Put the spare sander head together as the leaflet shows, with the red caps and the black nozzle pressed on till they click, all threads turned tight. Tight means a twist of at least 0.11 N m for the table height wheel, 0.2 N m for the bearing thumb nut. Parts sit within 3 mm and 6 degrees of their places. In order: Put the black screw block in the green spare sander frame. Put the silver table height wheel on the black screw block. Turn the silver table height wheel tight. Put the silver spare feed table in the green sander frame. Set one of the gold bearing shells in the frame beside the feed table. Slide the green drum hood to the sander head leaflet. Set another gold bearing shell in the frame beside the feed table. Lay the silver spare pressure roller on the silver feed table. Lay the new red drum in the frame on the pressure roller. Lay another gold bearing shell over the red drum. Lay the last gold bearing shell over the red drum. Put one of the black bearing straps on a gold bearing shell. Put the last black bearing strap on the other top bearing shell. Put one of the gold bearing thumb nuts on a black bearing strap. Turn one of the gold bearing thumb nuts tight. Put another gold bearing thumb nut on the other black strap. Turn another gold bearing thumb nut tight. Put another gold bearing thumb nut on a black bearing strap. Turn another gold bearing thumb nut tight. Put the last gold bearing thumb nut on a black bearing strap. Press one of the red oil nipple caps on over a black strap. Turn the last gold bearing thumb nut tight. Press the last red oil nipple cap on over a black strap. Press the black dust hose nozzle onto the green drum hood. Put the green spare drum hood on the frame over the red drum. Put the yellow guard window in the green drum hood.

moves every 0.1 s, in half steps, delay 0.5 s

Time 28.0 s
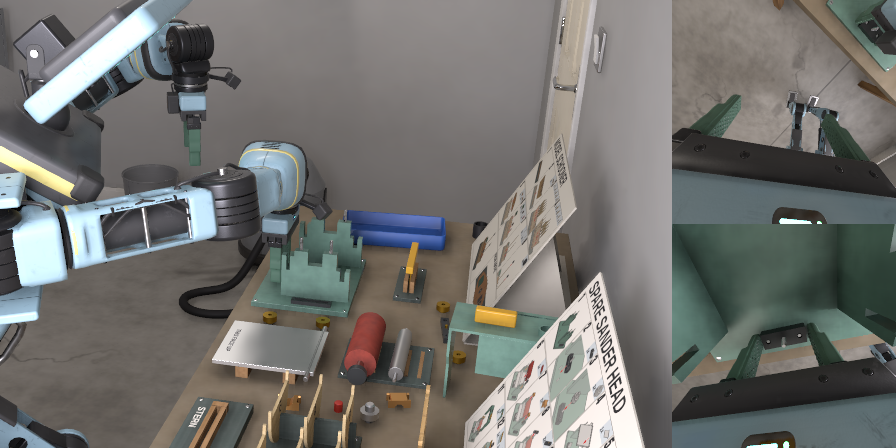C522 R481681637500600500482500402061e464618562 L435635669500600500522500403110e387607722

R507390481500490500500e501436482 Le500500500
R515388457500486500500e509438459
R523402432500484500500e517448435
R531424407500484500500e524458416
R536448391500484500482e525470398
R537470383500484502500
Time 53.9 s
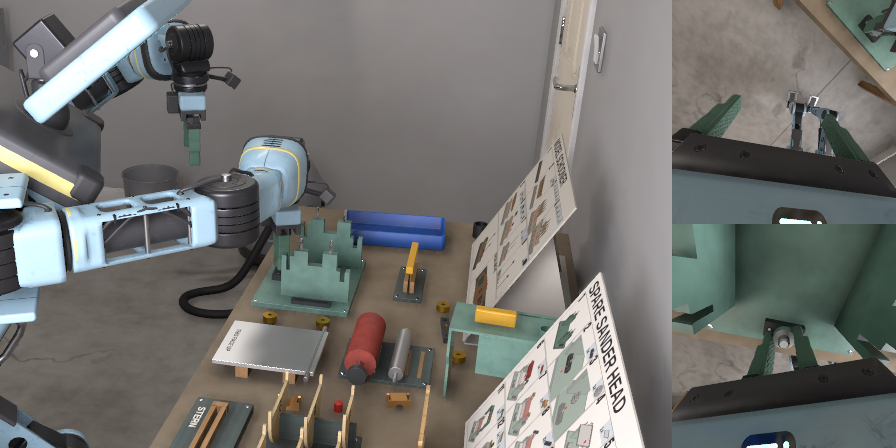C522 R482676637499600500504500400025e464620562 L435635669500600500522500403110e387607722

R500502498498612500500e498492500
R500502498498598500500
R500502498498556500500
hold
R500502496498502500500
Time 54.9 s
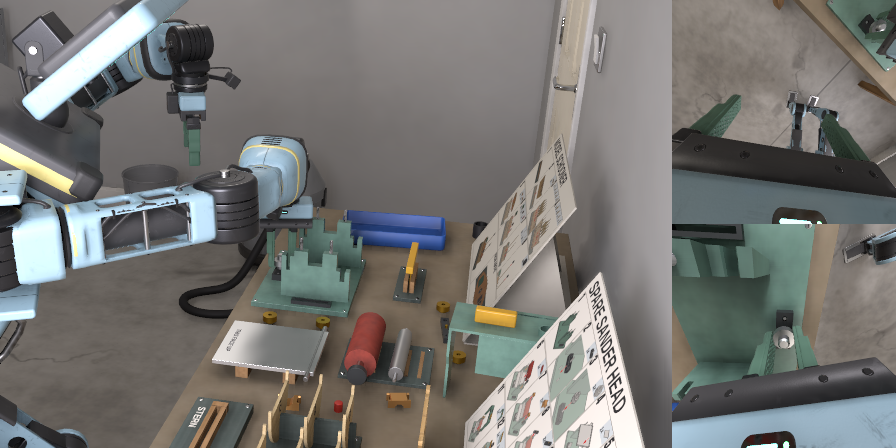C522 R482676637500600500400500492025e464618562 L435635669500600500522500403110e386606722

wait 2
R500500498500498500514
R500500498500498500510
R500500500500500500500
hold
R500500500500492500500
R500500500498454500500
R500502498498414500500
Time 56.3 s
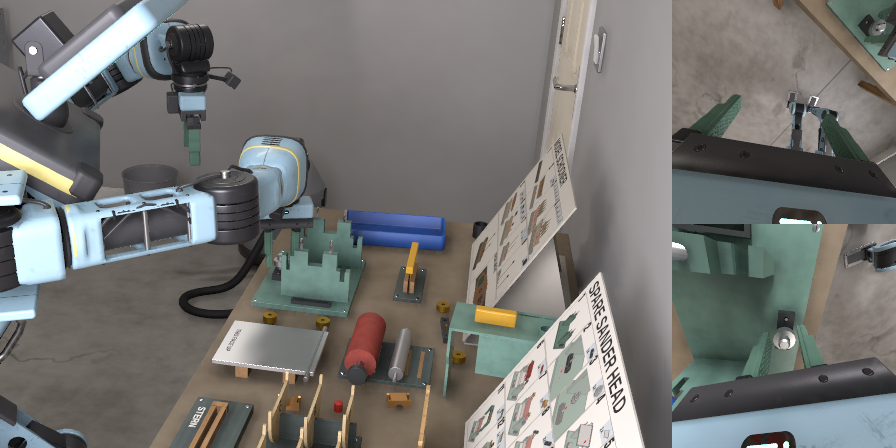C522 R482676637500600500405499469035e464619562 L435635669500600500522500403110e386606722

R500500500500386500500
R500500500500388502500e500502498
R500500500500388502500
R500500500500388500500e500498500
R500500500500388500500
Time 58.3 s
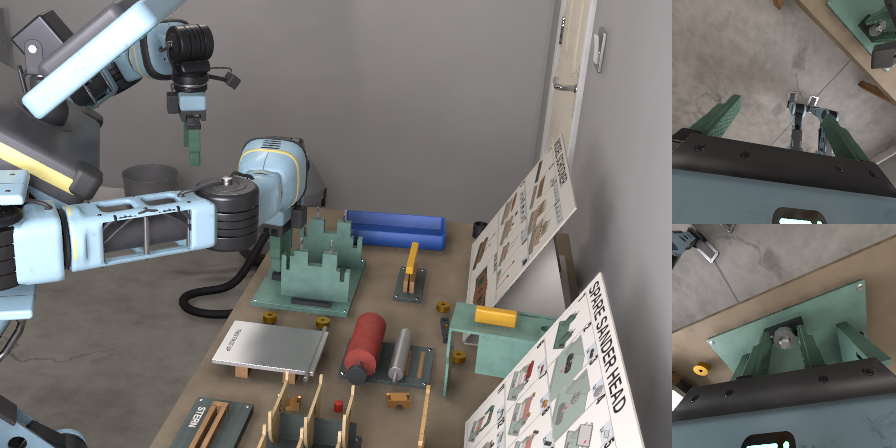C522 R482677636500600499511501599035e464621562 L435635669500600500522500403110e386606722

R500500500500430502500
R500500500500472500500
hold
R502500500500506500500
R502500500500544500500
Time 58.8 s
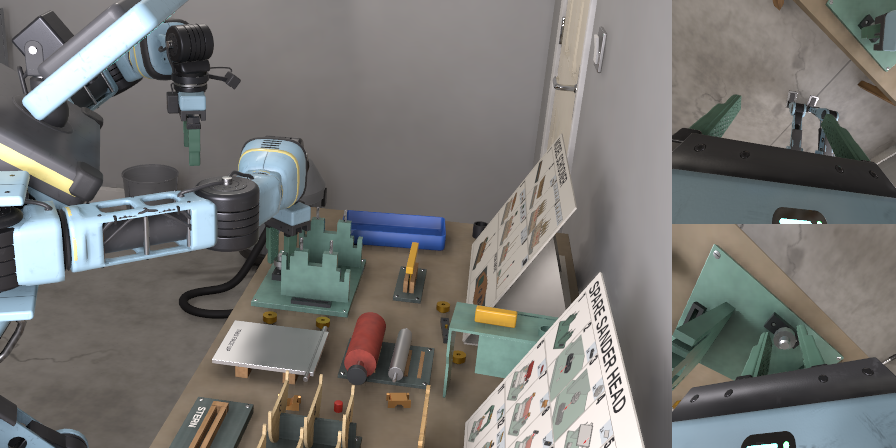C522 R481676636500600500418500557035e464621562 L435635669500600500522500402110e386606722

R500500500500586500490
R500502500500608498500e500496502
R500502500500612498500
R502502500500616500500
R502500498500618500500e500498502
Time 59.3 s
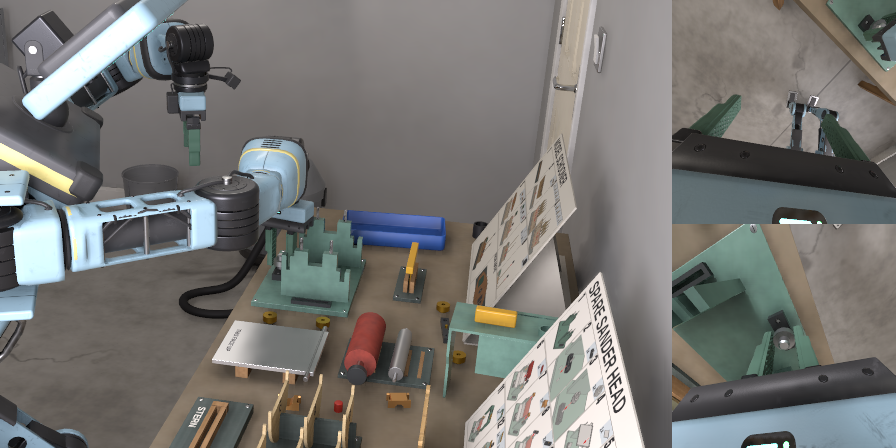C522 R482676637499600500413500550027e464621562 L434635669500600500522500403110e386606722

R502502498500618500500
R502502498498618498500
R502502498498618500500e498496502
R502502498500618500500
R502502496500618498500
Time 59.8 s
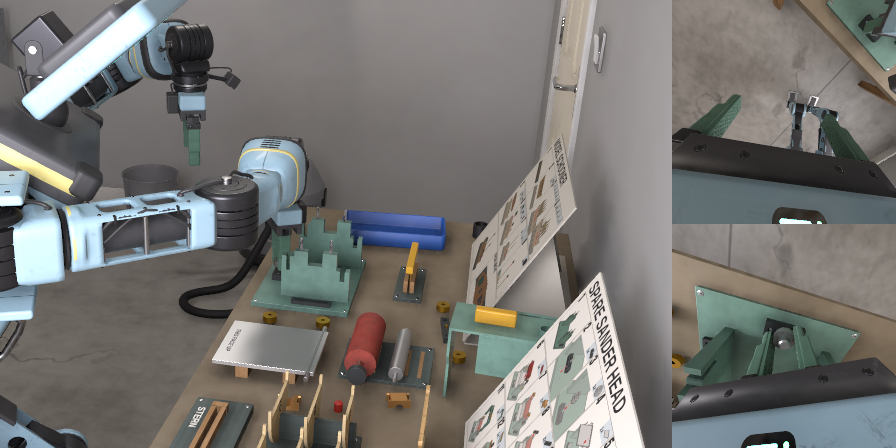C522 R481676637499600500490500599027e464621562 L434635669500600500522500403110e386606722

R502502496498616498500e500498502
R500502496498614500500
R500502496498612500500
R500502496498612500500e500496498
R500502496500614500500
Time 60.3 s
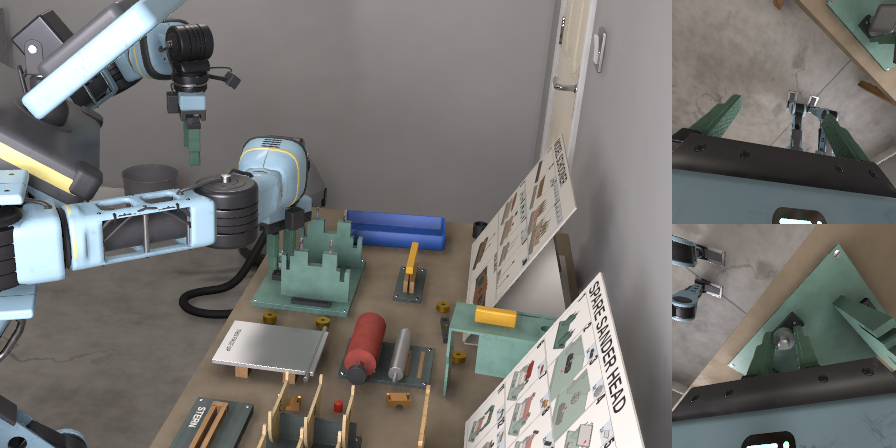C522 R481677637499600500585501553027e464621562 L434635669500600500522500403110e386606723

R500502496498614500500
R498502496498614500500e500498500
R498502496498612500500
R498502496500612500500
R498502498500612500500e500494500
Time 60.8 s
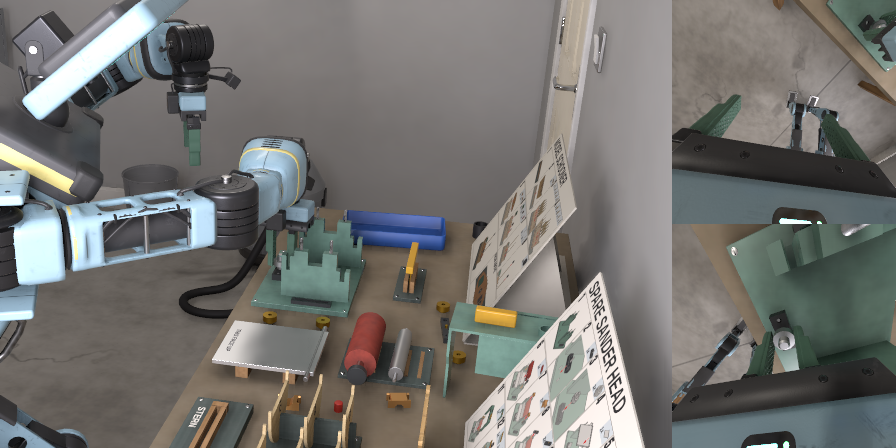C522 R482677637499600500587501451027e464620562 L435635669500600500522500403110e386606722

R498502498498612500500
R498502498498612500500
R498502498500614500500
R500502498500614500500e502496500
R500502498498612500500
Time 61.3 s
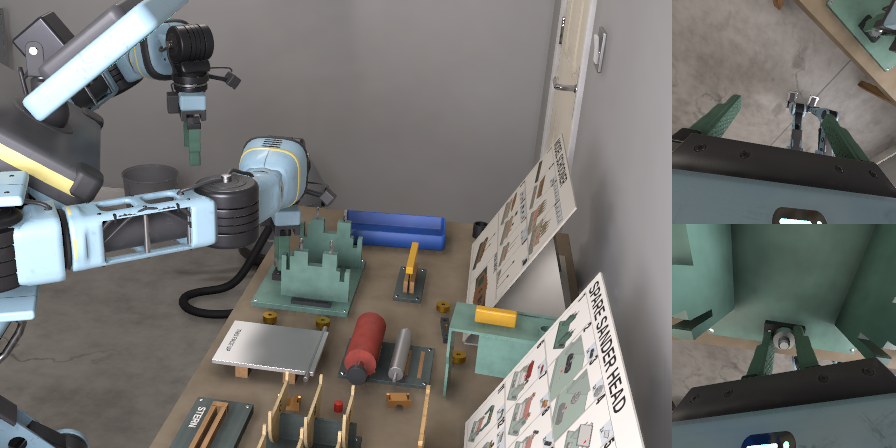C522 R482677637499600500500500400027e464620562 L435635669500600500522500403110e386606722

R500502500498608500500
R500502500500570500500
R500502500500526500500
hold
hold
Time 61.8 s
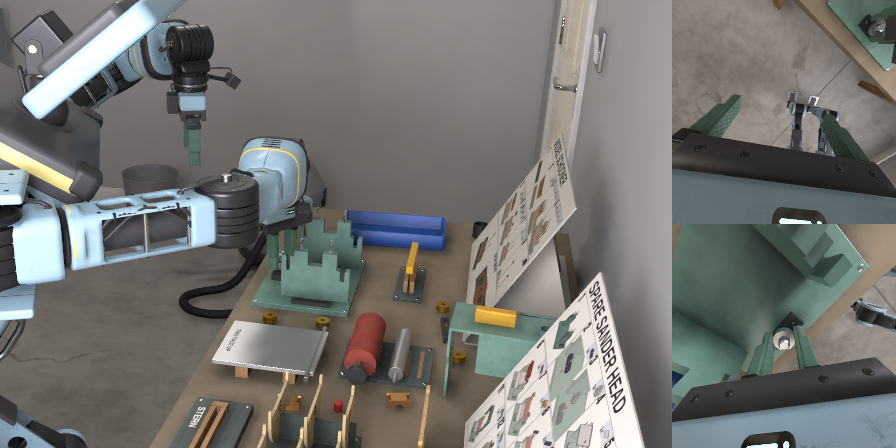C522 R482677637499600500412500452027e464619562 L435635669500600500522500403110e386606722

R500502500500500500515
R500502500500500500508
hold
hold
R500498500500478500500e500494500
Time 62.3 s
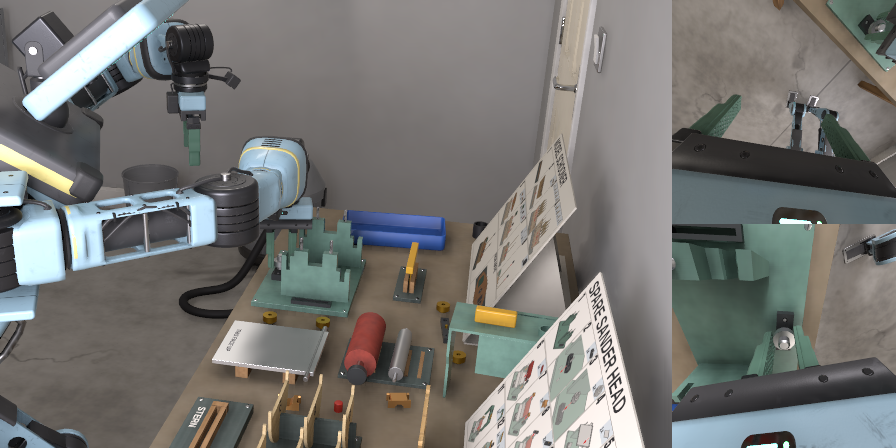C522 R482677637500600500400500492027e464619562 L435635669500600500522500403110e386606722

R500498500500432500500
R500500500500398500500
R500502500500386502500e500502498
R500500500500384502500
R500498500500386500500
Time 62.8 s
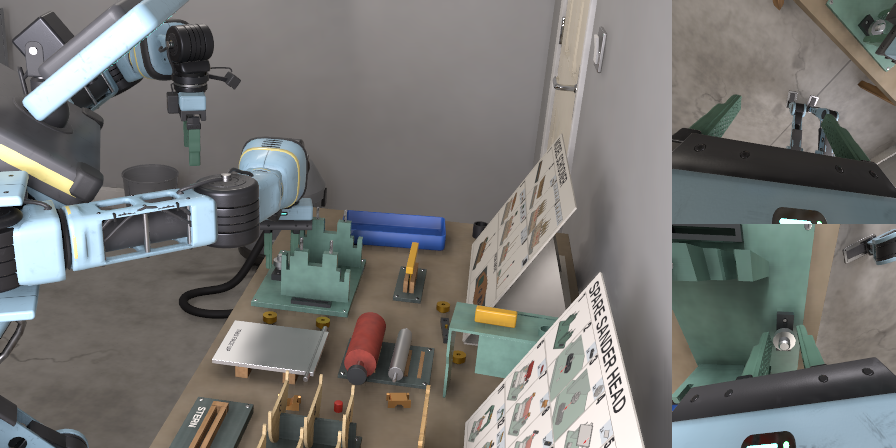C522 R482677637500600500400499490035e464619562 L435635669500600500522500403110e386606722

R500500500500386500500e498496504
R500500500500384500500
R500500500500386500500
R500502500500386502500
R500500500500384502500e500500502
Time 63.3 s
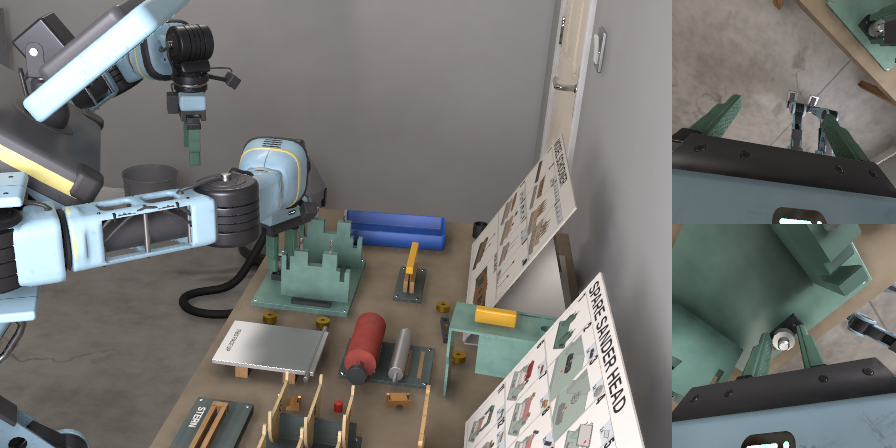C522 R482677636499600500451499413035e464620562 L435635669500600500522500403110e387606722

R500500500500384500500
R500500500500386500500
R500500500500386500500e500498500
R500500500500384500500
R500500500500384500500
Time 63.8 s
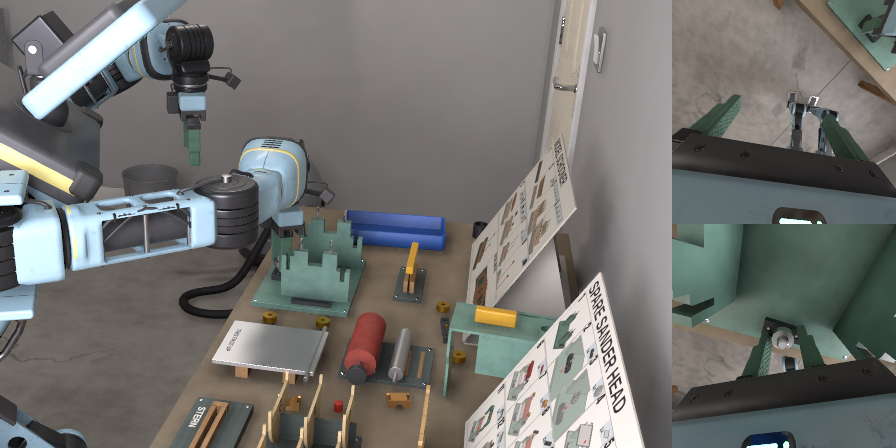C522 R482677637499600500554500416035e464620562 L435635669500600500522500402110e386606722

R500500500500408500465
R500500500500452500500
hold
hold
hold
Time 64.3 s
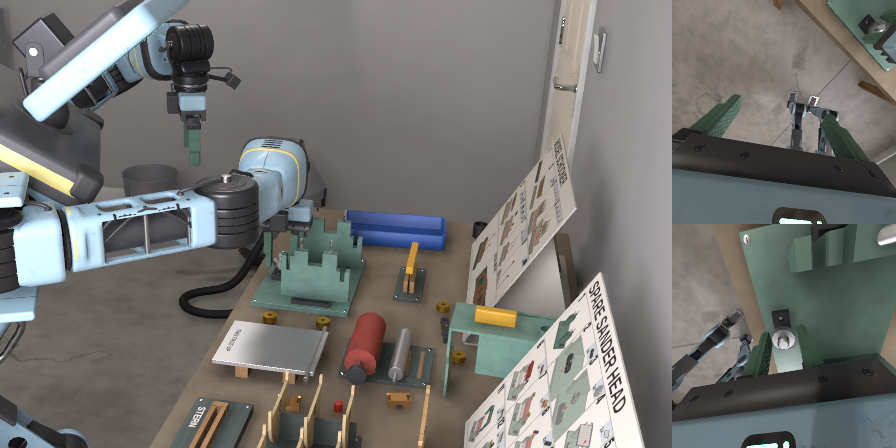C522 R482677637499600499600501509035e464621562 L435635669500600500522500403110e387606722

hold
R500500500500532500500e498492502
R500500500500564500500
R500500500500576500500
R500500500500576500500
R500500500500576500500e502496498
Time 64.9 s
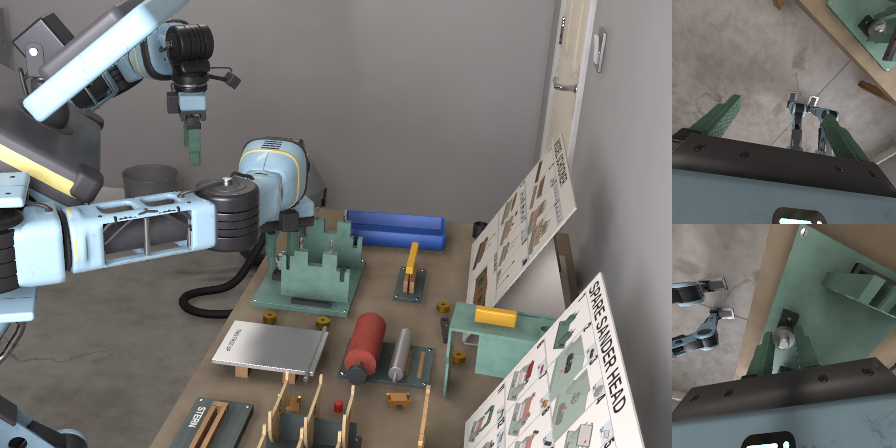C522 R482677637500600499592501540027e464621562 L435635669500600500522500403110e387606722

R500500500500576500500
R500500500500576498500
R502500500500576498500
R502500500500576500500e498496502
R502500500500578500500
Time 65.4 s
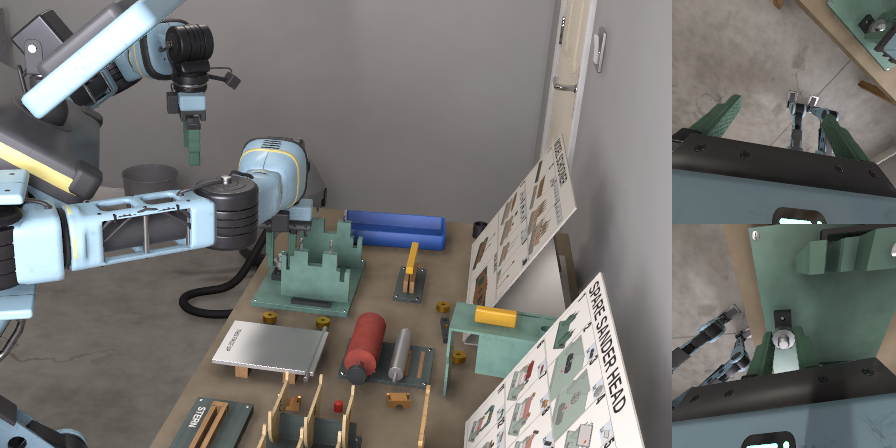C522 R481677637499600499598501482027e464620562 L435635669500600500522500402110e386606722

R502500500500578500500
R502500498500576500500
R502500498498576498500e500494500
R502500498498576498500
R502500498498576498500
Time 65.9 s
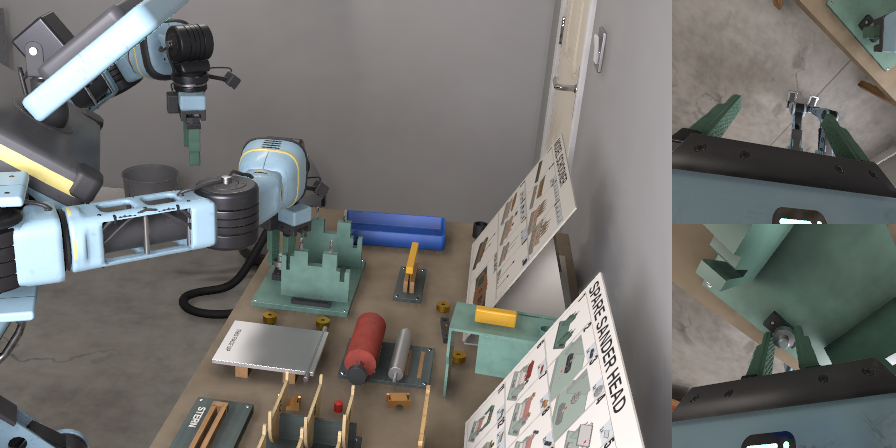C522 R481677637499600500562500421027e464620562 L435635669500600500522500402110e386605722

R502500498500576500500
R502500498500576500500e502494498
R502500498498576498500
R502500498498578498500
R502500496498574500500
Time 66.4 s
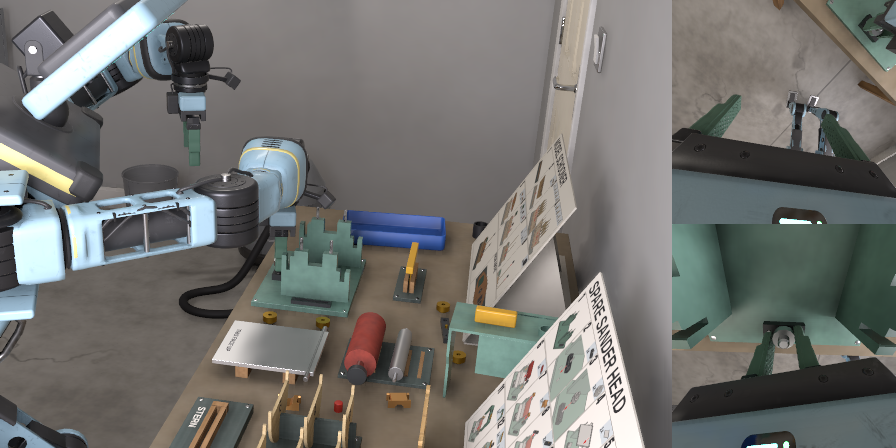C522 R481677637499600500494500400027e464620562 L434635669500600500522500403110e386606722

R502498496500556500500
R500500500500480500500
R498500502
hold
hold
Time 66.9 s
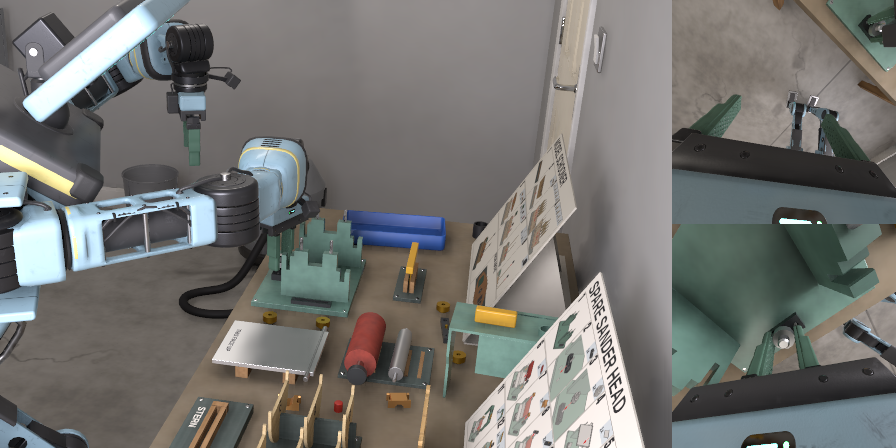C522 R482677637500600500430500429027e464620562 L435635669500600500522500403110e387606722

hold
R498500502500510500500
R498500502500520500500
hold
hold
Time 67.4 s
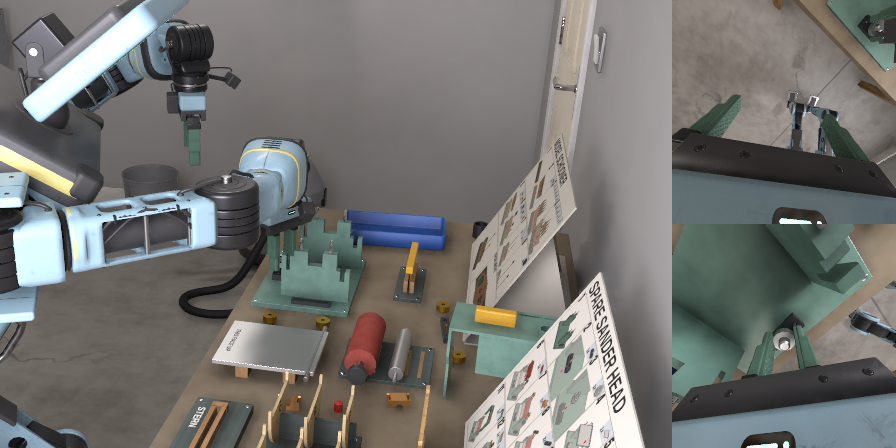C522 R482677637500600500431500427027e464620562 L435635669500600500522500402110e387606722

R498500500500502500500
hold
hold
R500500500500510500500
R500500500500518500500e500496498
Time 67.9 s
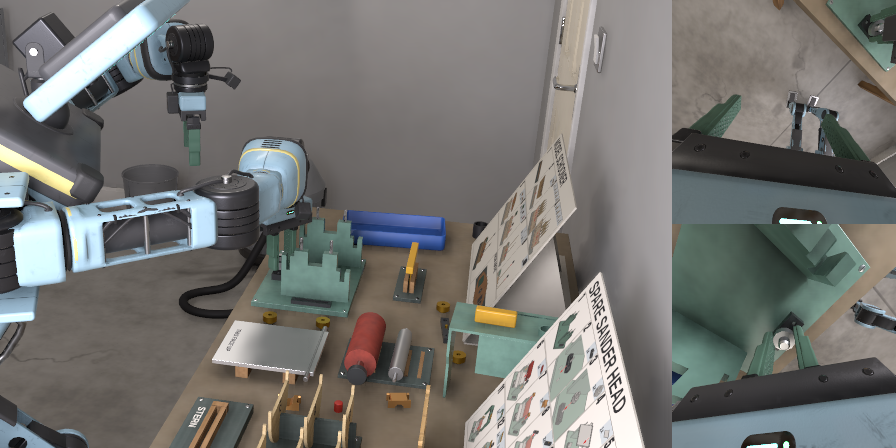C522 R482677637500600500425500434026e464620562 L435635669500600500522500403110e387606722

hold
R500500500500504500500
hold
hold
R500500500500510500500
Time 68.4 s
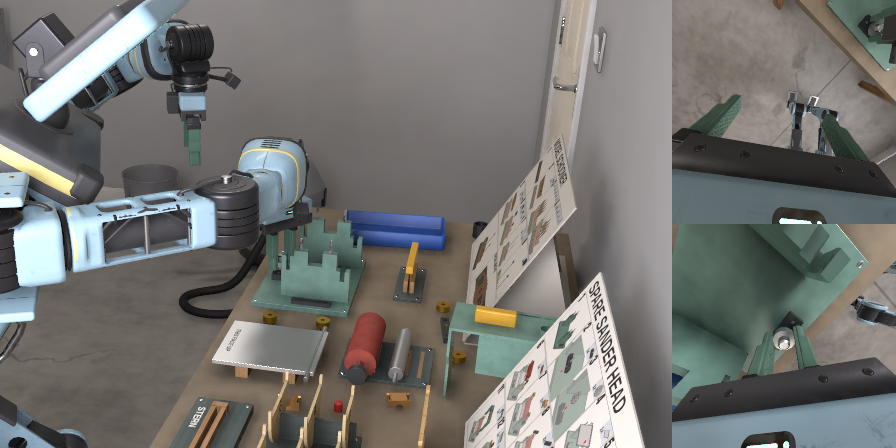C522 R482677637500600500420500440026e464620562 L435635669500600500522500403110e387606722

R500500500500518500500
hold
R500500500500506500500
hold
hold
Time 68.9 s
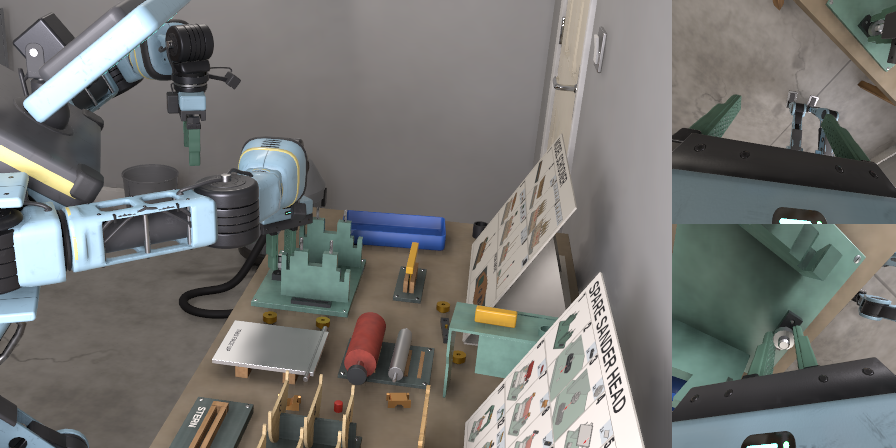C522 R482677637500600500418500443025e464620562 L435635669500600500522500403110e387606722

R500500500500510500500
R500500500500518500500
R500500500500514500500
hold
hold
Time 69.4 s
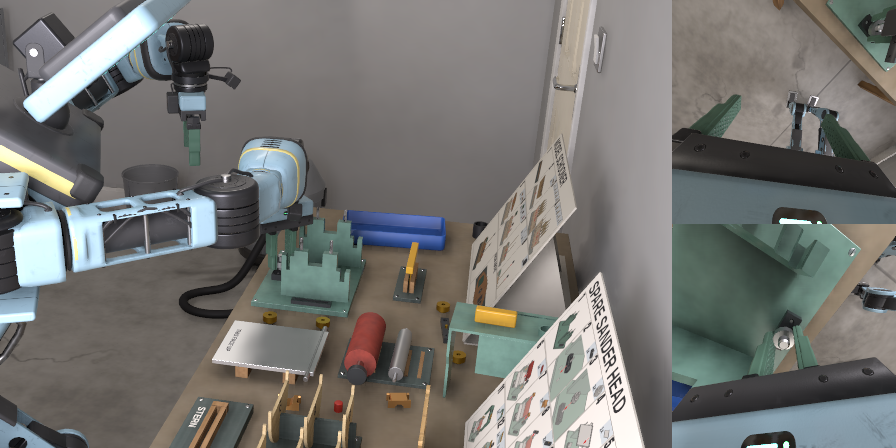C522 R482677637500600500415500448025e464620562 L435635669500600500522500403110e387606722

R500500500502512500500
R500500500502520500500
R500500500500516500500
hold
hold
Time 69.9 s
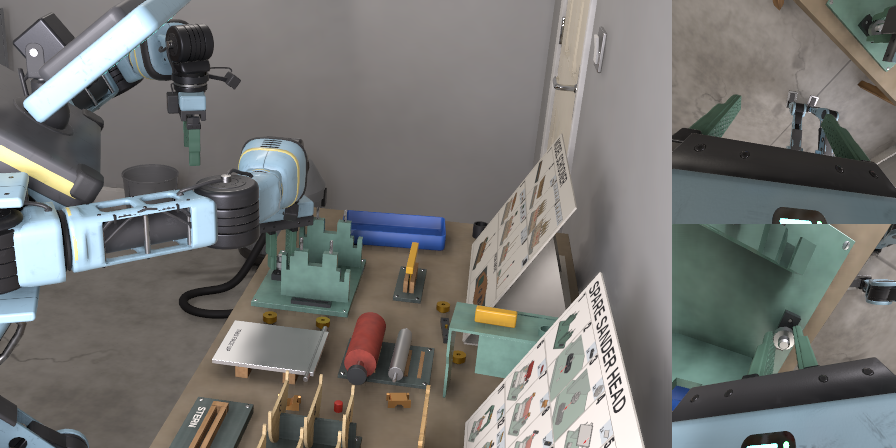C522 R482677637500600500411500455025e464620562 L435635669500600500522500403110e387606722

R500500498500504500514
R500500498500504500510
hold
hold
hold
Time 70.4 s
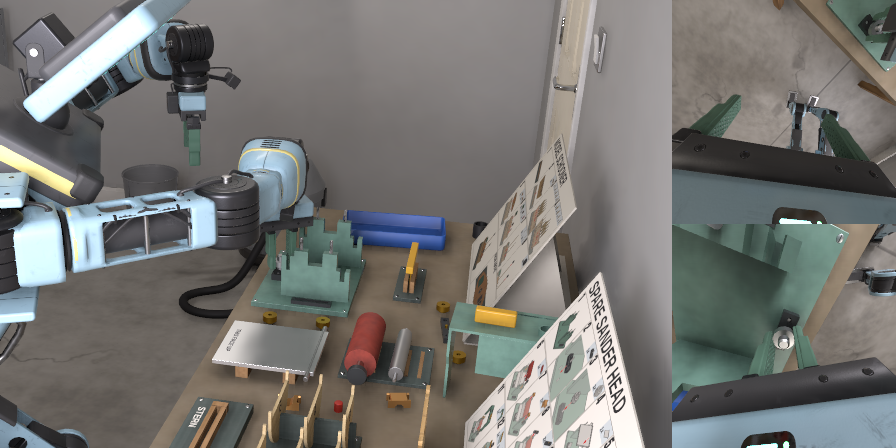C522 R481677637500600500407500462025e464620562 L435635669500600500522500403110e387606722

hold
R500470500e498474504
R500440496
R496420472500496500500
R492420440500494500500
R491424410500492500500
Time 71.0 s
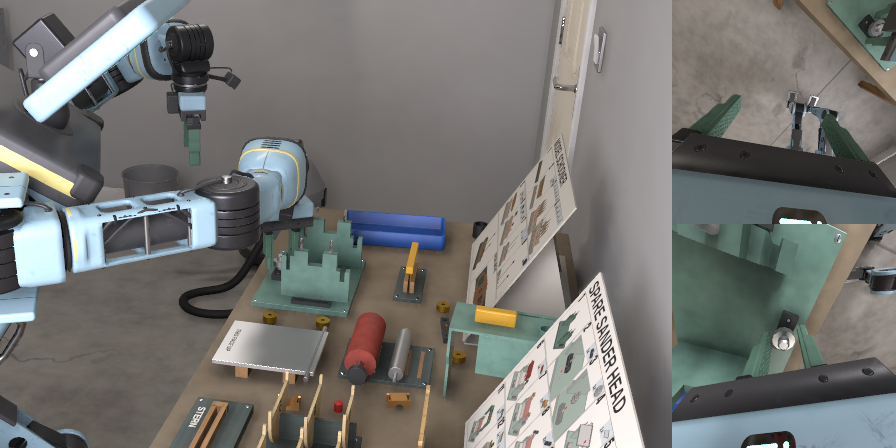C522 R481677637500600500407500464035e464620561 L435635669500600500522500403110e387606722

R486436389500492502500e532464387 Le500502500
R483444379498492502500e523466378
R483450377498490500479
R483452375498490500500
R483456373498492502500
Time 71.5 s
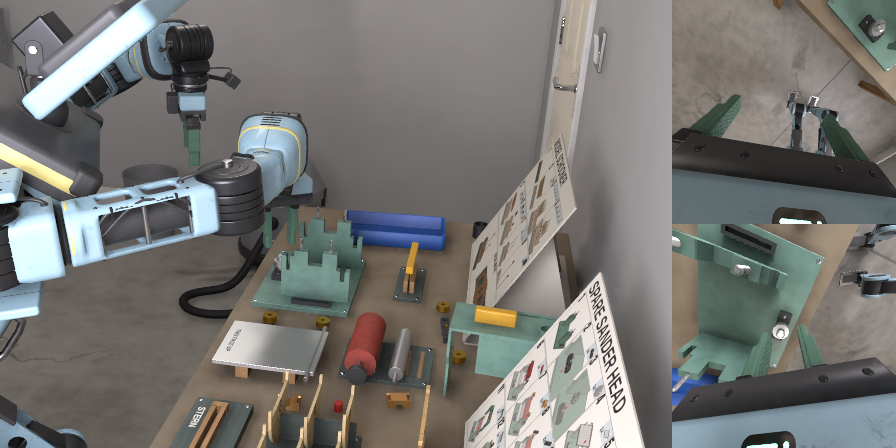C522 R480660628501600501408501461035e469609549 L435635669500600500522500402110e386606722

R483460373498492502500e485478379
R483462373498490502500e471466374
R481464373498490502500e463476380
R480468371498490502500e457496383
R482470371498490500500e449506383
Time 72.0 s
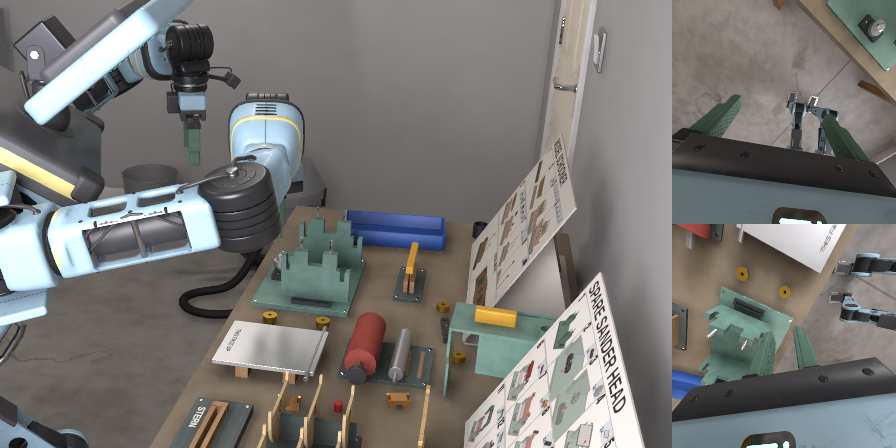C522 R476645595501600500412501453014e473603516 L435635669500600500522500403110e387607722

R482476371498492500500e442512390
R483482377498492502500e438520398
R484492389498492502500e437524410
R488508417498494502500
R492518444498496500500
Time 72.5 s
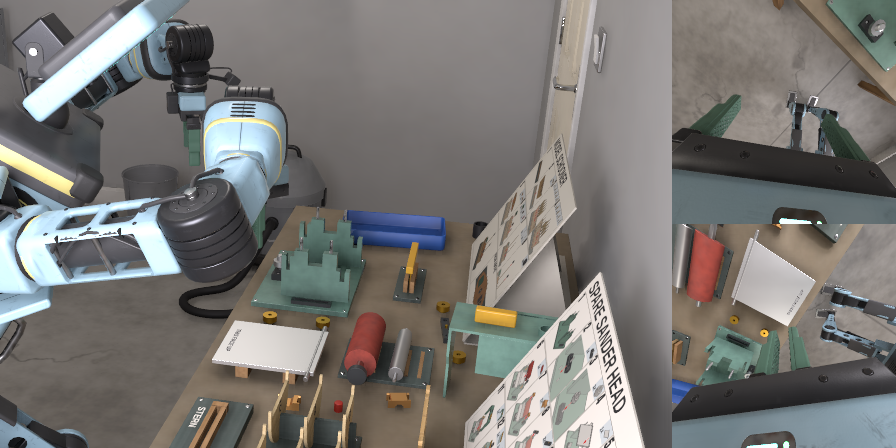C522 R471635557501600500417501445014e462599483 L435635669500600500522500402110e386606722

R498514474
R499504492
hold
hold
hold
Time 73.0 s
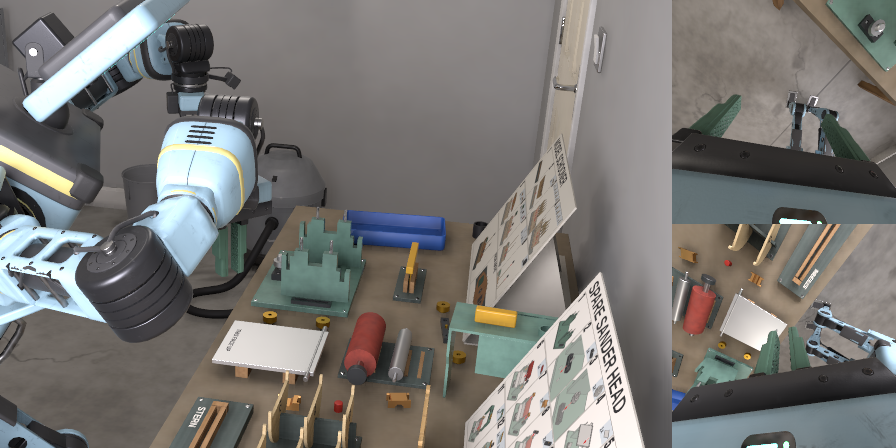C522 R468634533500600500420500440014e448605462 L434635669500600500522500402110e386606722

B499502499
B498505497
B497509495
B496512492
B494515490
B493519488
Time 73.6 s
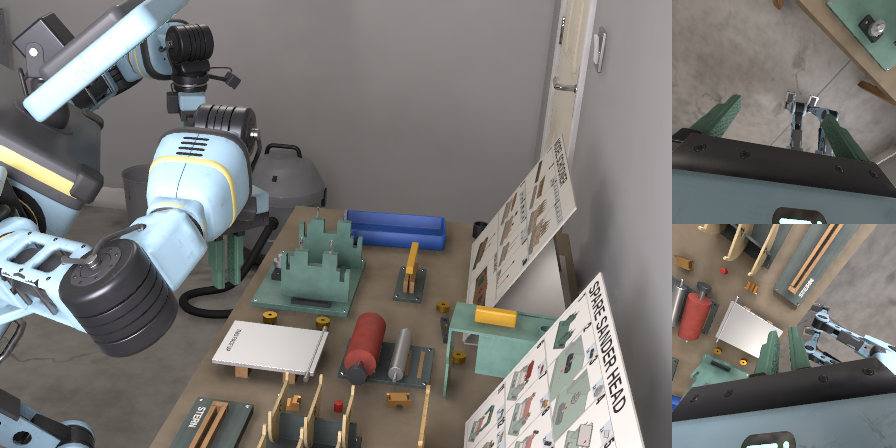C522 R467635531500600500420500440014e447606461 L435635669500600500522500402110e386606723

B492522487
B491525485
B490527483
B489530482
B488532481
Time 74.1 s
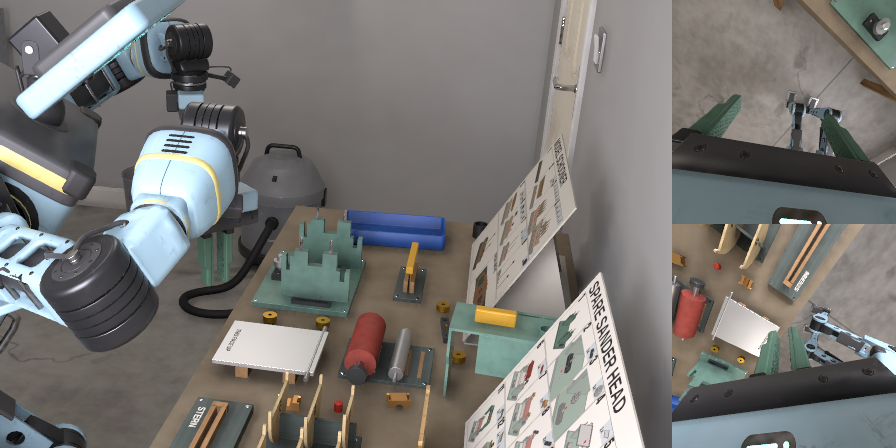C522 R460635534500600500418500443014e439606465 L433635674500600500519500402110e387606728

B488534479
B488536478
B487537477
B486538476
B486538476
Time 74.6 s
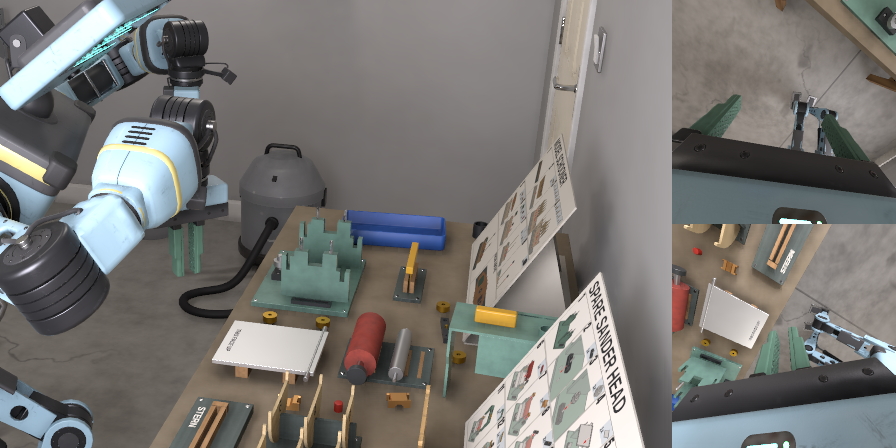C522 R450635541500600500415500448014e423606474 L430635682500600500513500401110e388606740

B486539476
B486539476
B486539476
B486538477
B487537477
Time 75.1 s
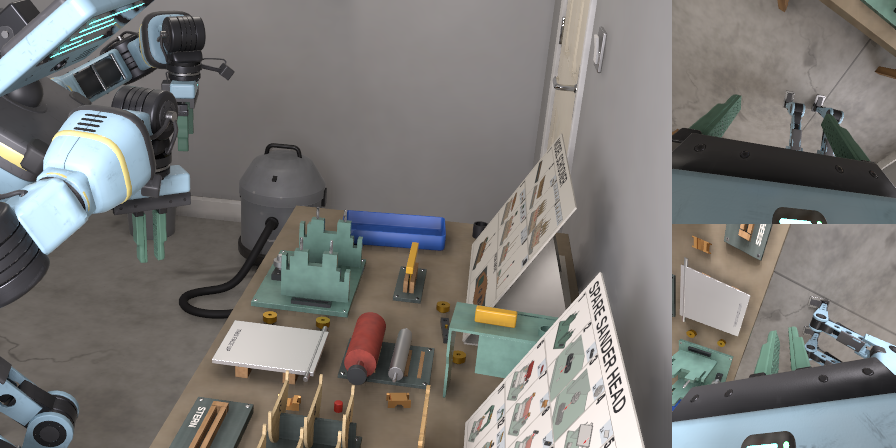C522 R434635551500600500410500456014e402606487 L428635694500600500504500400110e390606755

B488536478
B488534479
B488532480
B489530481
B490528483
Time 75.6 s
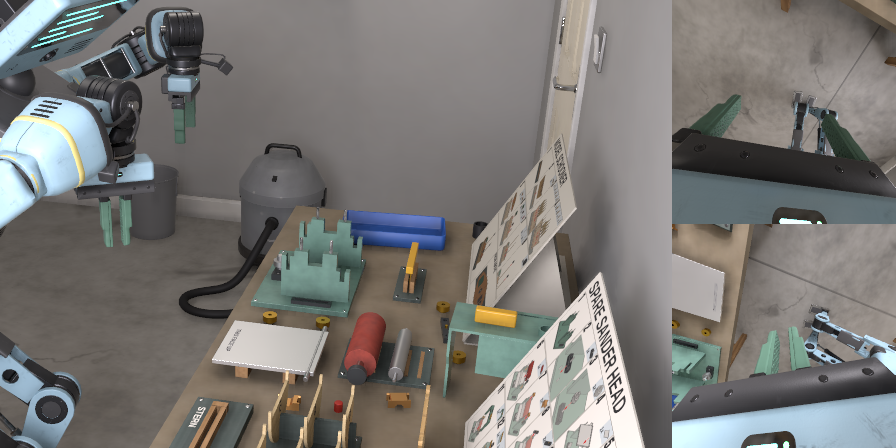C522 R420635564500600500407500464014e382606502 L426635706500600500495500400110e394606770

B491526485
B492522486
B493519488
B494516490
B495513492
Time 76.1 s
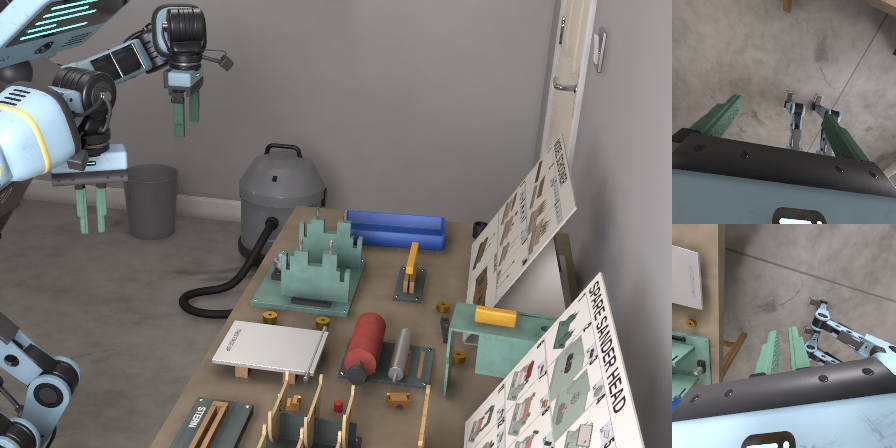C522 R409635575500600500404500471014e366606516 L426635716500600500487500401110e399606782

B496509494
B498505497
hold
hold
hold
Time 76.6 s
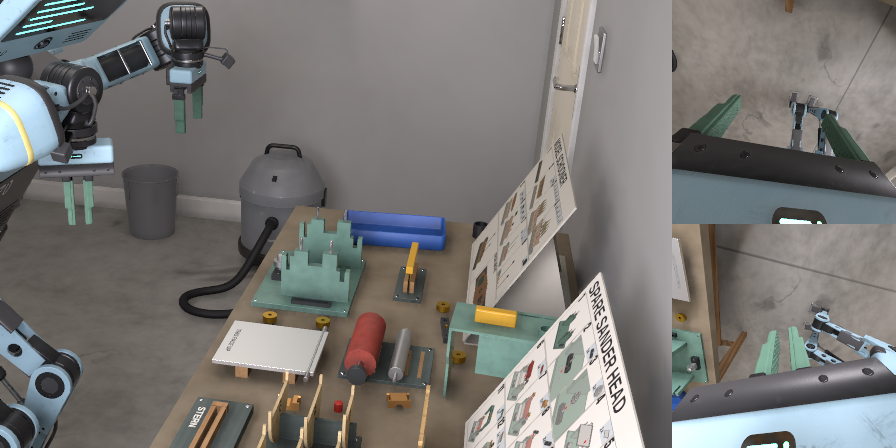C522 R403635582500600499403500475014e358606525 L426635722500600500483500401110e402606789

hold
hold
R526510496497504482500
R554520492495510460500
R574532491494516444500
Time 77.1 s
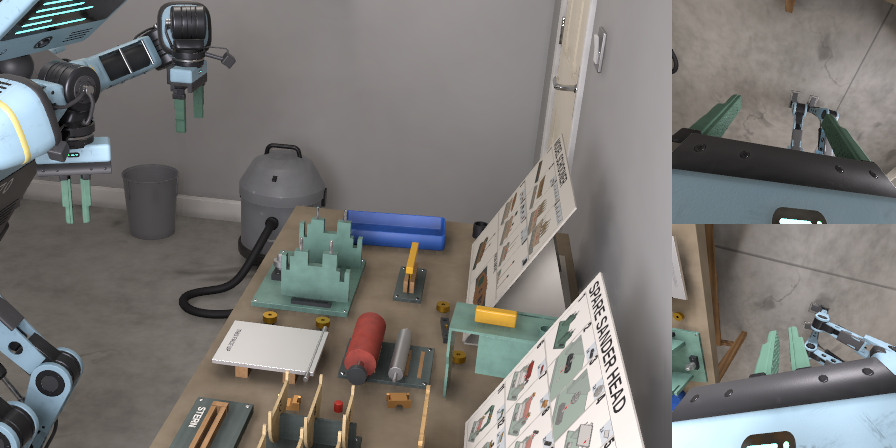C522 R402635582500600500403500476014e357606526 L426635722500600500483500402110e402606790

R585540490493518434500
R587544489495516432500
R581544490497514436500
R574544491500510440500
R566544493500508446500e490536497
R560544494500508448500e496536498
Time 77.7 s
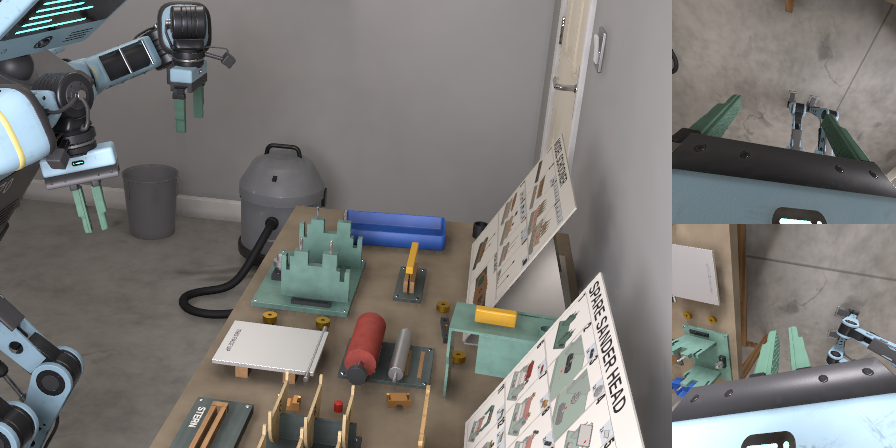C522 R417641580536593493407535485014e353610524 L426635723500600500483500402110e402606790

R550538496501506456500
R534530499502504470500
R524524500502502476500
R522522498502502478500e500534502
R524524496503502480500e500538502
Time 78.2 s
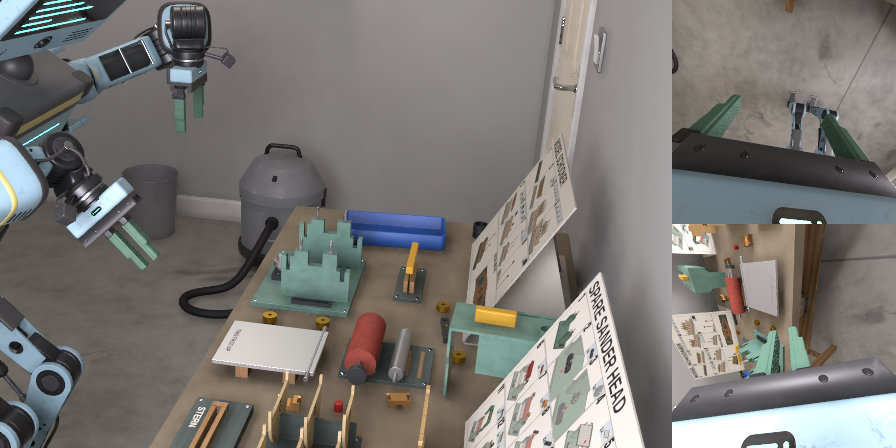C522 R437654577577562485437577493014e350621522 L426635723500600500483500402110e402606790

R524524496503502480500e502536504
R524522498501500480500e499552508
R524522500500500478500e493570511
R522526498502502478500e487582517
R522526496502502478500e482586521
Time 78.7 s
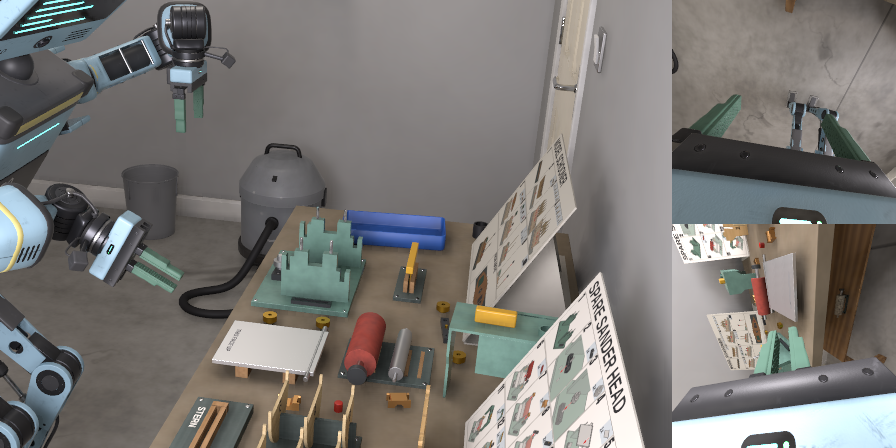C522 R445661577589542483457590496014e351630523 L426635723500600500483500402110e402606790

R524526496502502478500e478588528
R524528496502502478500e476590534
R522528496500500478500e473590540
R524532498500500476500e466602557
R526532496502502474500e462614577
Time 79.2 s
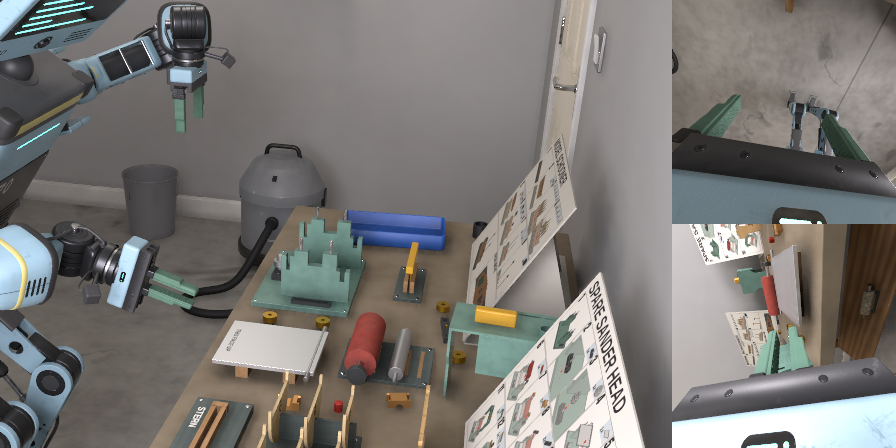C522 R451667576596524483475597498014e349648527 L426635723500600500483500402110e402606790

R516526495501502482500e471582562
R504514498e486534529
hold
hold
R515506489502500500500e503508508
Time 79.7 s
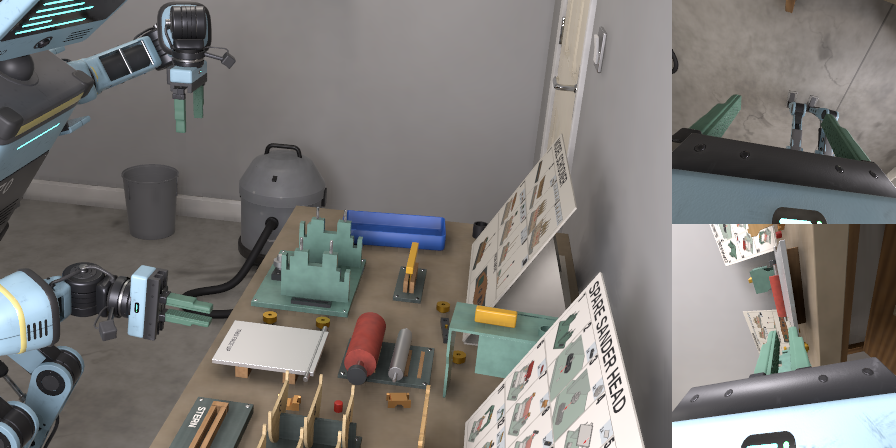C522 R458675575598503482497600500014e341675541 L426635723500600500483500402110e402606790

R531508480e507518518
R539506481e516522525
R541500489e522522528
R540500493e524520530
R534500493e520518529
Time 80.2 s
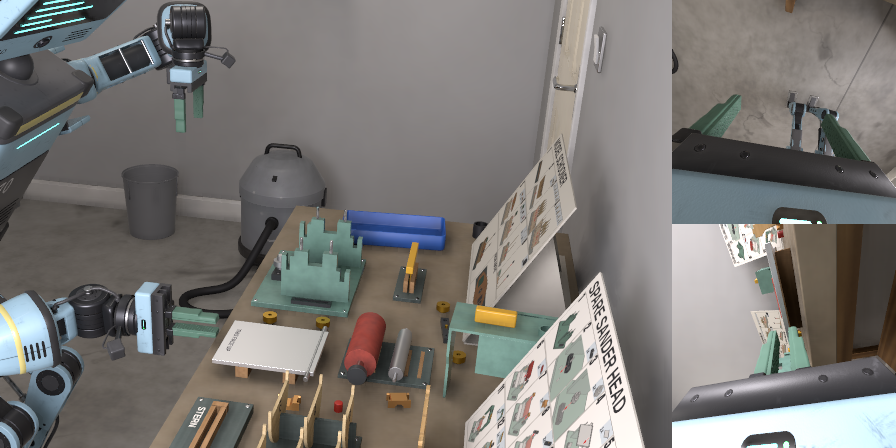C522 R459677574598500482500600500014e339680545 L426635723500600500483500402110e402606790

R520500497e513510517
R506500500e504502506
hold
R500500500500500500486
hold
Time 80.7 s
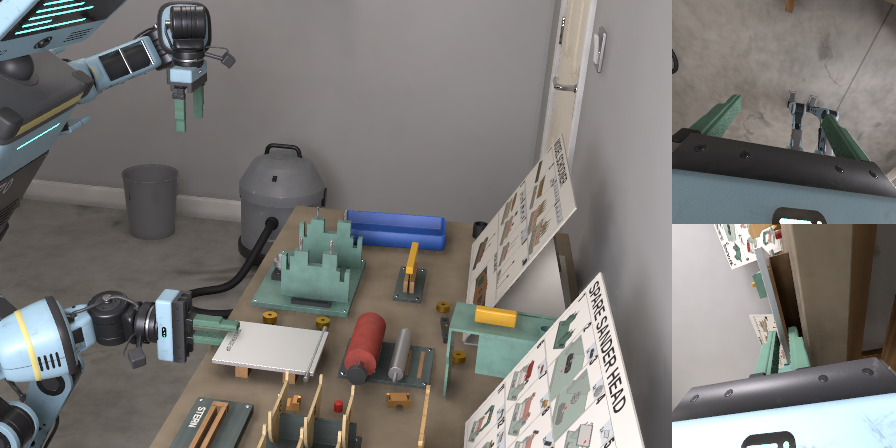C522 R470678571598500482500600500014e345685553 L426635723500600500483500402110e402606790

hold
hold
hold
hold
R500472506e504504506
